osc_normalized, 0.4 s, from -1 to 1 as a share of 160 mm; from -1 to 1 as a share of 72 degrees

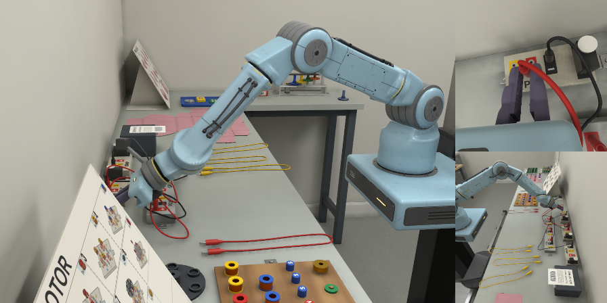R 817 182 82, 84 -1 -55, 0 -100 0, 10. Base. Camera 711 1104 511, -14 -93 -33, -99 14 2

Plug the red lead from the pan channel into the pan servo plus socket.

[0.001, -0.001, -0.020, 0.000, 0.000, 0.000, 1.00, 0.000, 0.000, 0.000]
